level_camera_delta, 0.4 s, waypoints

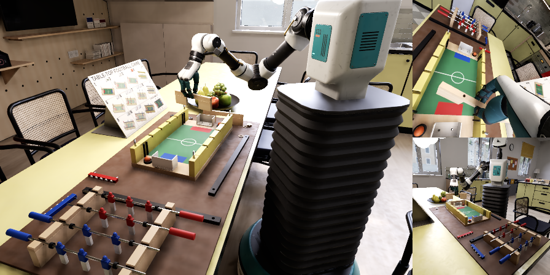R -61 349 1115, 9 99 6, -69 10 -72, 8, tips 14 33 124, 24 55 126, 6 57 125, -10 42 56, -22 42 51. Base. Camera 1286, 0 45 90, 100 0 0

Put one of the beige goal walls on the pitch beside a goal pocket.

R549530510497464502492t502512497i498493498m500496498r500501499l500500500 B500500501
